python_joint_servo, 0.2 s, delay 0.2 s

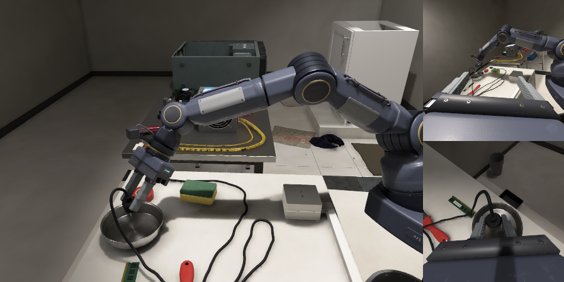R joints 14 53 -44 50 59 47 115, 693 -533 101, 67 1 -74, 1 -100 0, 34. L joints 5 23 -1 101 66 83 34, 445 62 297, -2 -100 -7, -92 5 -38, 110. Torso joints 394. Camera 937 65 567, -57 -69 -45, -77 64 -2
right.servo_j([0.238, 0.933, -0.767, 0.871, 1.033, 0.816, 2.008])
right.gripper.move(0.034)
left.servo_j([0.089, 0.393, -0.011, 1.763, 1.157, 1.440, 0.601])
left.gripper.move(0.110)
torso.move(0.394)

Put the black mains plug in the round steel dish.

right.servo_j([0.284, 0.995, -0.722, 0.864, 1.070, 0.751, 1.958])
right.gripper.move(0.000)
